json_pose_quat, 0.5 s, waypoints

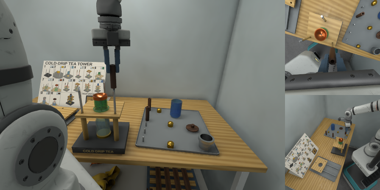R 357 171 317, 0 1 -100, 88 -48 0, 19. Base. Camera 67 -223 414, 69 62 -37, 67 -74 2
{"arm": {"position": [0.357, 0.171, 0.317], "rotation": [0.003, -0.861, -0.508, 0.000], "gripper": 0.019}, "base": [0.000, 0.000, 0.000]}

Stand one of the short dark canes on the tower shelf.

{"arm": {"position": [0.356, 0.171, 0.265], "rotation": [-0.003, -0.861, -0.508, 0.000], "gripper": 0.000}}
